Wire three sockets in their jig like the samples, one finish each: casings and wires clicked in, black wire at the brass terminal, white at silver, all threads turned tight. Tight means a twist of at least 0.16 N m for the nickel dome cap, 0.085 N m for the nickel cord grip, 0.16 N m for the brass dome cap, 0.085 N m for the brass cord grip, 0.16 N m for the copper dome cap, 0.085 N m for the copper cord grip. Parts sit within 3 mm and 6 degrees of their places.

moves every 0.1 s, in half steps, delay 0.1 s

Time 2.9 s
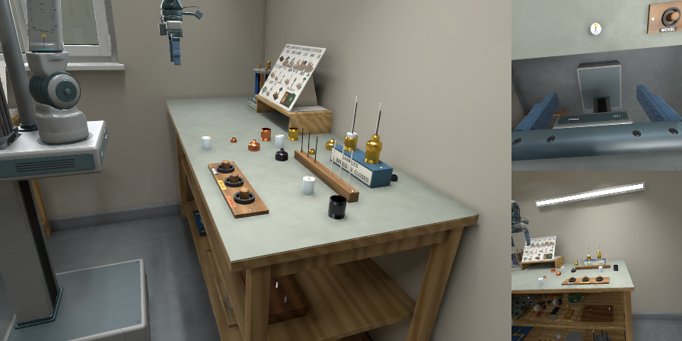C523 R432529548500600500531500405110e353453520

B491500499
B500500493
B502500484
B501500473
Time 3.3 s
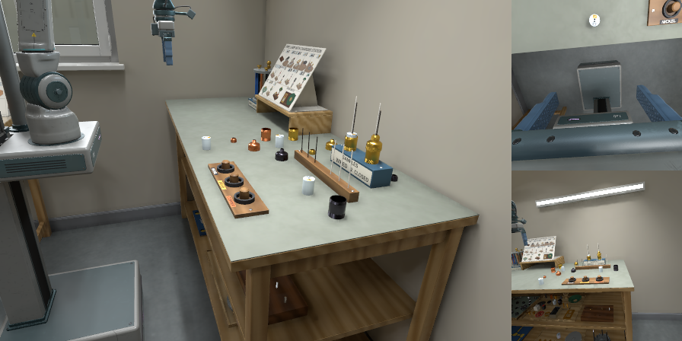C523 R429529546500600500531500405110e347453518

R499498497 B500500464
B500500456
R501500498 B500500448
B500500440
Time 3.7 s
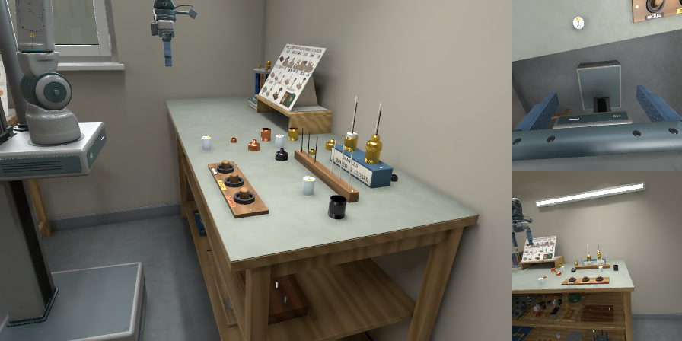C523 R432529534500600500521500402110e347453516

B499500434
R501500498 B499500428
B500500423
B500500418
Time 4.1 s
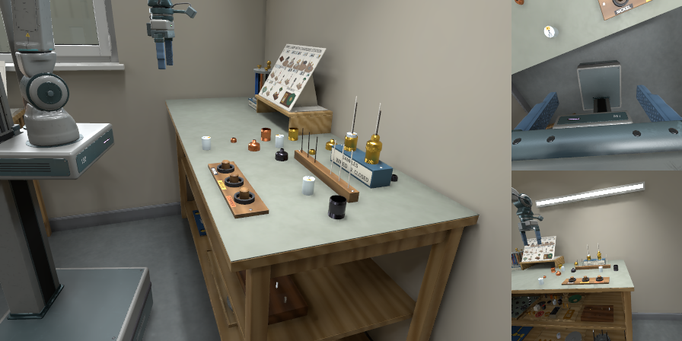C523 R434529514500600500502500400110e348453512

B500500414
R498500499 B500500412
B500500411
B500500411
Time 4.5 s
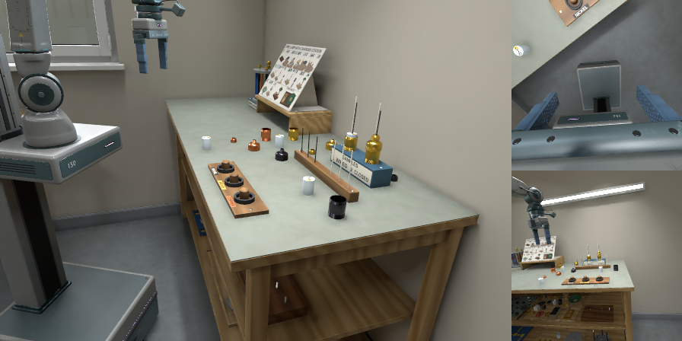C523 R431529487500600500478500402110e347453506

B500500411
B500500413
B500500416
B500500420
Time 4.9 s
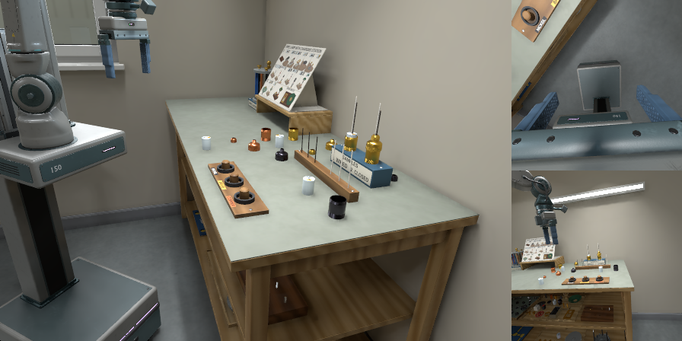C523 R422529462500600500455500411110e345453501

B500500424
B500500430
B500500437
B500500444
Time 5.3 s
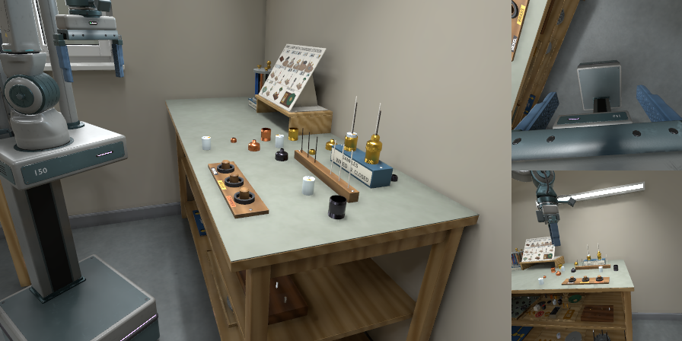C523 R410529442500600500437500422110e342453497

R502500501 B500500452
B500500460
B500500470
B500500479
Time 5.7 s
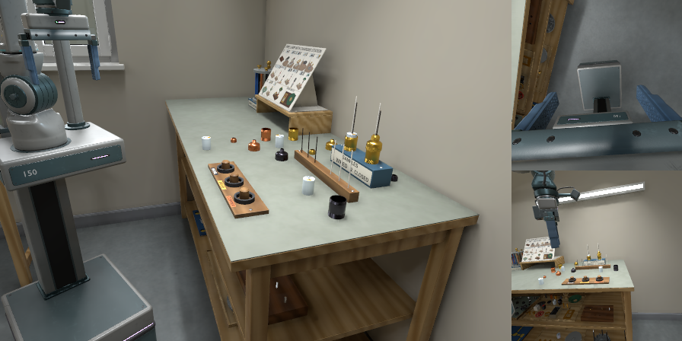C523 R400529432500600500428500431110e340453494

B500500488
R501500503 B503500496
B511500500
B525500501
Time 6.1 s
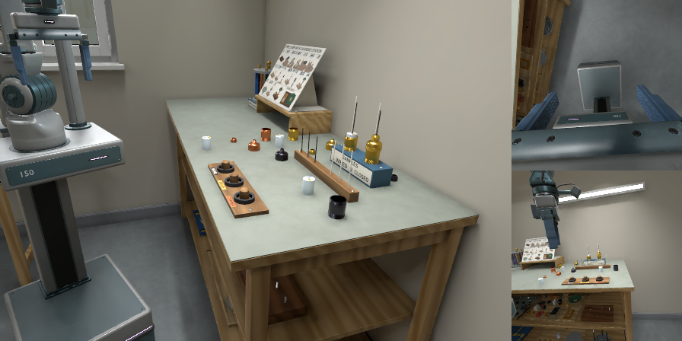C523 R398529430500600500426500433110e340453493

B539500501
B551500500
B560500500
R501500498 B565500500
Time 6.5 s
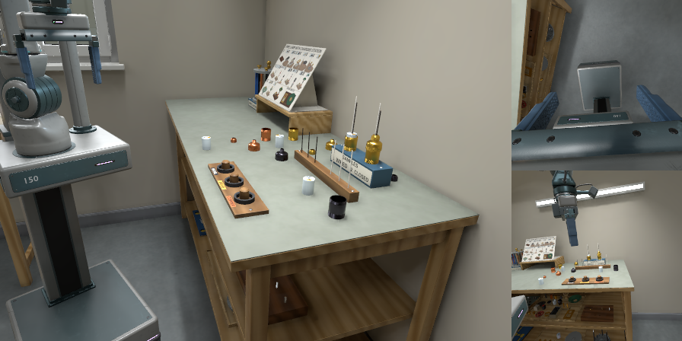C523 R409529417500600500426500433110e349453483

B567500500
B566500499
B561500499
B553500499
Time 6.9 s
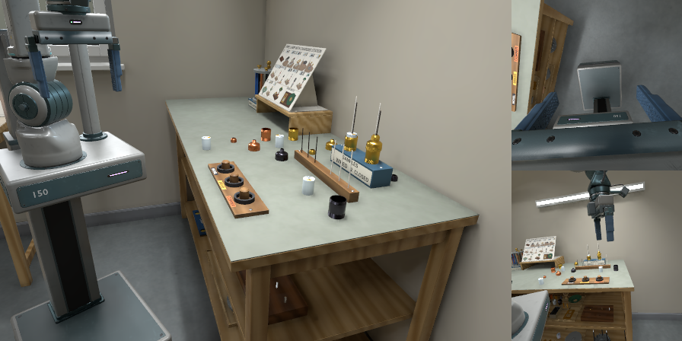C523 R427529397500600500426500433110e367453463

B542500500
B529500500
B514500500
B504500503
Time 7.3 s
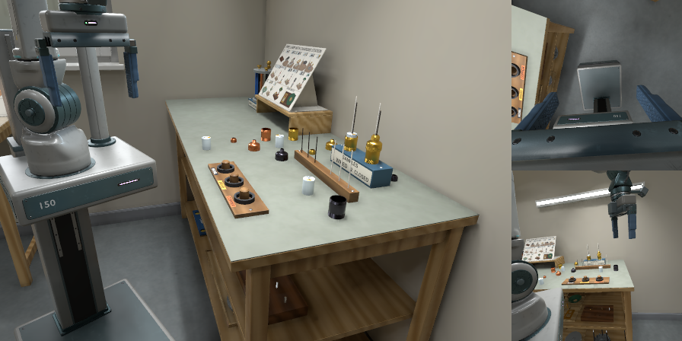C523 R438529385500600500426500433110e379453450

B501500510
B503500520
B505500531
R502500501 B507500541
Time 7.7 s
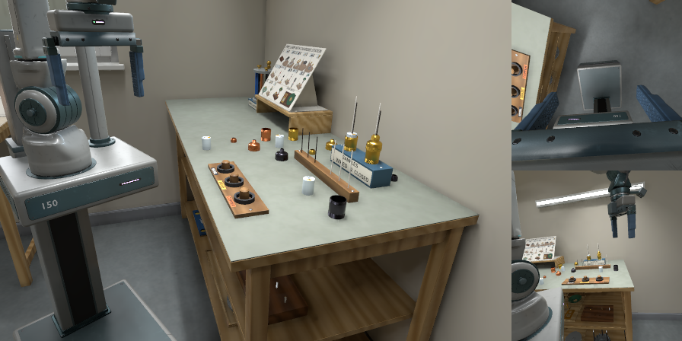C523 R441529387500600500428500431110e380453449

B509500549
B511501557
R502500501500498500500 B512501564
R502500501 B513501570
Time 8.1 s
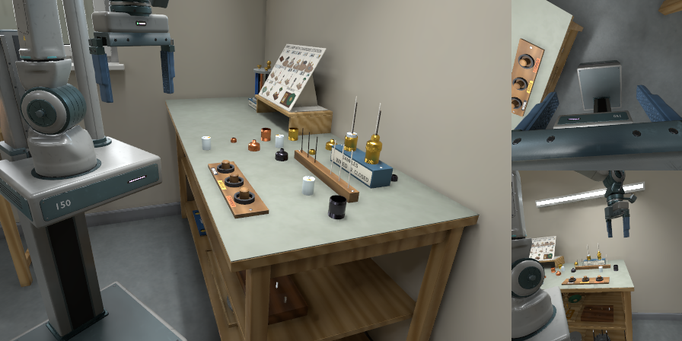C523 R452529395500600500436500423110e385453449

B513501575
B514501580
R500500500 B515501585
B516501587
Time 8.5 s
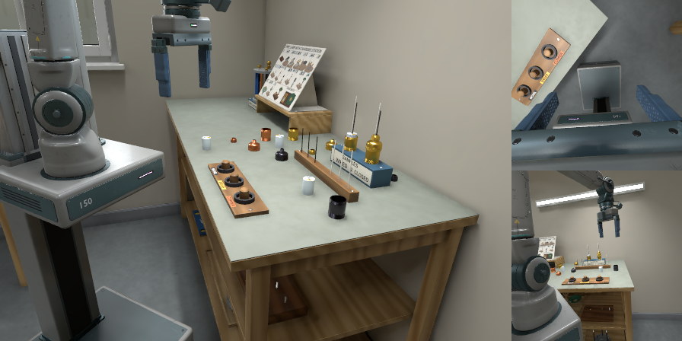C523 R472529414500600500457500410110e392453450

B516501589
B516501589
B516502588
B515501586
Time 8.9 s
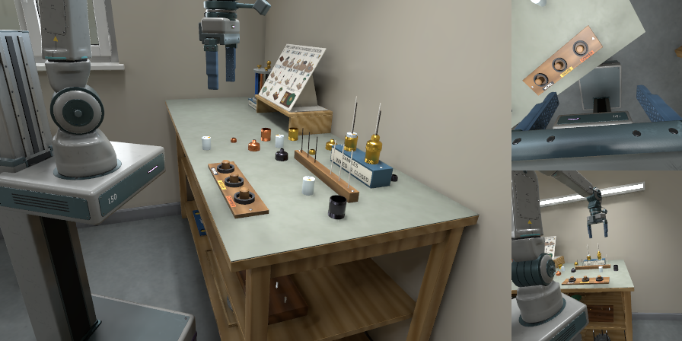C523 R485529434500600500478500403110e400453453

B515501583
B514501578
B513501574
B512501567
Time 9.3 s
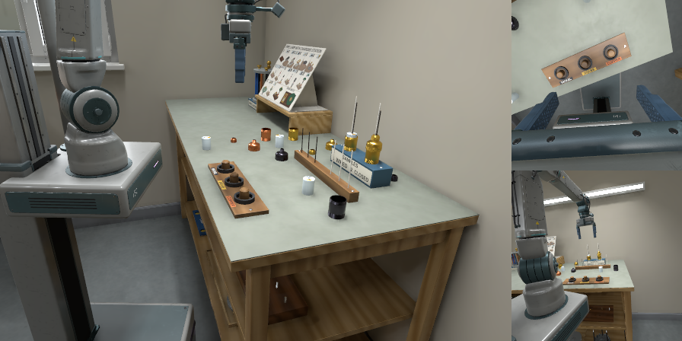C523 R494529462500600500504500400110e407453458

B511501560
B510501552
B508501544
B506501534
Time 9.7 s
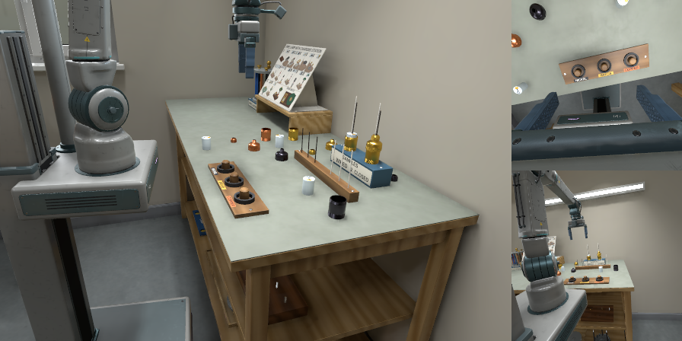C523 R497529481500600500520500402110e412453462

R499500497 B504501525
B503501515
R502500496500502500500
R501500498
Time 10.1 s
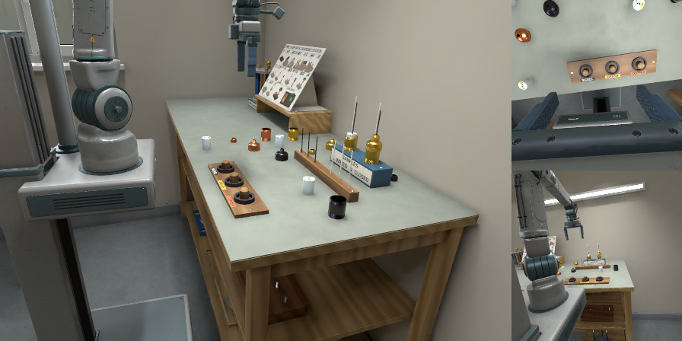C523 R497529488500600500526500404110e413453464

hold
hold
hold
R504502497 B500500500
